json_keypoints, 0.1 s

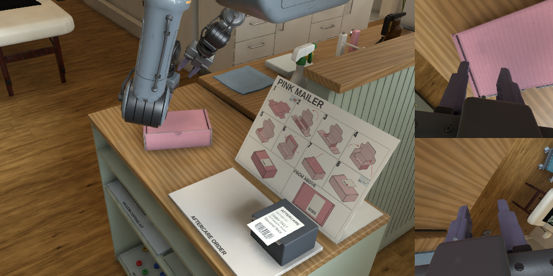R 517 -116 172, 62 17 -76, 52 63 57, 36. L 420 65 148, 29 -2 -96, -84 -48 -25, 38. Base. Camera -584 697 801, 64 -53 -56, -64 -77 1
{"right": {"points": [441.8, -136.2, 263.6, 502.1, -133.5, 156.1, 531.4, -98.0, 188.1]}, "left": {"points": [385.4, 66.8, 263.1, 395.3, 50.8, 141.0, 444.6, 78.6, 155.4]}, "base": [0.0, 0.0, 0.000]}

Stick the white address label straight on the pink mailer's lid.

{"right": {"points": [440.8, -127.7, 266.9, 507.5, -114.4, 167.6, 519.4, -103.1, 179.1]}, "left": {"points": [337.7, 92.0, 260.4, 356.1, 69.7, 140.8, 404.2, 89.6, 156.9]}, "base": [0.2, 0.1, 0.000]}
